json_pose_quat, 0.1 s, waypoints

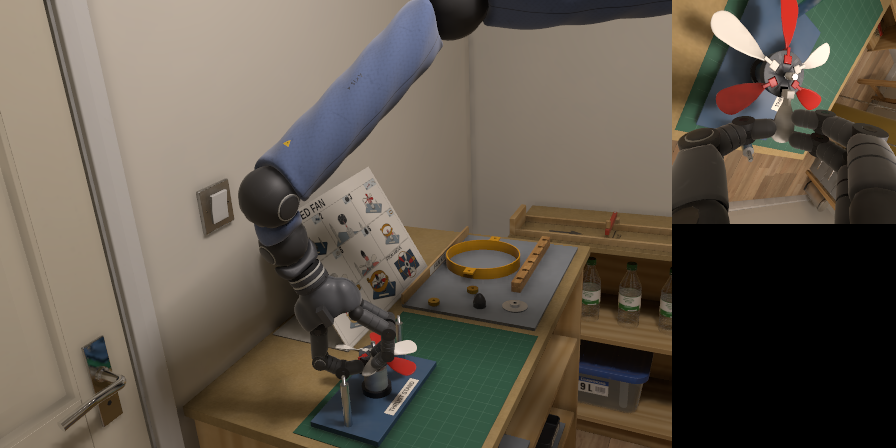R 740 -16 103, -41 -18 -90, -84 -32 45, 15, tips 0 -21 159, 15 17 160, -15 17 161. Base. Camera 359 820 705, 42 -84 -35, -91 -41 -10
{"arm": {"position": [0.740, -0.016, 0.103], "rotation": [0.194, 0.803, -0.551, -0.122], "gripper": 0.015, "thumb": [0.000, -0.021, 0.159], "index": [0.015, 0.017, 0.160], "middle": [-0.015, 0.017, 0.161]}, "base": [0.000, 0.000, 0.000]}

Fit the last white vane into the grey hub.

{"arm": {"position": [0.740, -0.017, 0.103], "rotation": [0.194, 0.804, -0.549, -0.122], "gripper": 0.000, "thumb": [0.000, -0.017, 0.157], "index": [0.015, 0.015, 0.159], "middle": [-0.015, 0.014, 0.159]}, "base": [0.000, 0.000, -0.001]}
